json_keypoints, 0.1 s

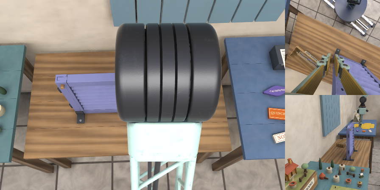R 599 -126 357, 9 -2 -100, -8 100 -3, 14. Camera 215 -14 1428, 36 -8 -93, -22 -98 0
{"arm": {"points": [588.6, -123.3, 476.0, 600.6, -142.5, 357.0, 598.0, -108.6, 356.1]}}

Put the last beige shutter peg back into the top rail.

{"arm": {"points": [589.5, -78.9, 507.0, 600.9, -89.9, 387.6, 602.5, -70.0, 387.6]}}
